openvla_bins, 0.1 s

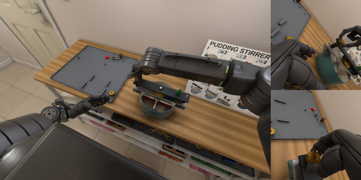R 11 -54 572, 0 61 80, -35 -74 57, 19, tips 12 24 104, 20 56 105, 4 55 105, -8 33 50, -18 33 45. L -140 62 530, 99 12 -5, -10 54 -84, 81, tips 13 10 103, 18 -89 104, 3 -90 105, -11 -90 102, -24 -88 86. Base. Camera 591, 0 -59 -81

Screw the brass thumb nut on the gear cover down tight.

129 128 128 129 138 141 14 126 117 133 130 134 130 129 133 130 128 128 128 128 128 128 128 128 128 128 128 128 255 128 128 128 128 128 128 128 128 128 128 128 128 128 128 128 128 128 128
